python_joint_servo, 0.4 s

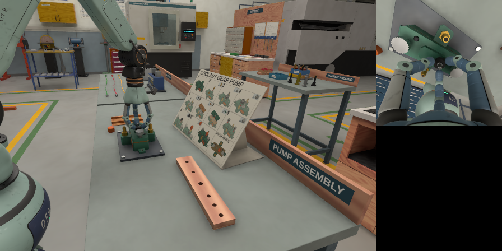R joints -35 20 114 -7 40 129, 345 251 90, 0 0 -100, 2 -100 0, 26, tips 0 -20 146, 19 11 146, -18 11 145. Torso joints 273. Base. Camera 263 -536 409, 32 87 -38, 94 -33 2
arm.servo_j([-0.611, 0.350, 1.995, -0.121, 0.690, 2.254])
arm.gripper.move(0.026)
arm.move_thumb(0.000, -0.020, 0.146)
arm.move_index(0.019, 0.011, 0.146)
arm.move_middle(-0.018, 0.011, 0.145)
torso.move(0.273)
base.move(0.000, 0.000, 0.000)

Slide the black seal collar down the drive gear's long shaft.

arm.servo_j([-0.610, 0.333, 1.991, -0.118, 0.711, 2.250])
arm.gripper.move(0.031)
arm.move_thumb(0.000, -0.023, 0.146)
arm.move_index(0.021, 0.012, 0.147)
arm.move_middle(-0.020, 0.012, 0.146)
